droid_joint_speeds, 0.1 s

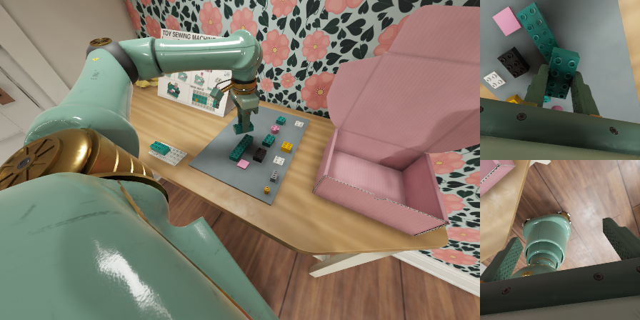R joints 133 49 -98 108 -108 122 -162, 457 -227 229, 0 0 -100, 0 -100 0, 110. L joints 118 73 -103 111 131 -110 51, 459 383 95, 1 0 -100, 36 93 0, 31. Torso joints 242. Base. Head 49 49. Camera 160 59 423, 43 50 -75, 75 -66 0

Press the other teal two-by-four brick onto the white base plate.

[0.00, 0.00, 0.00, 0.00, 0.00, 0.00, 0.00, 0.00, 0.01, 0.73, 0.12, 0.50, 0.11, -0.29, -0.78, 0.82, 0.000, 0.000, 0.000, 0.00, 0.00, 0.00]
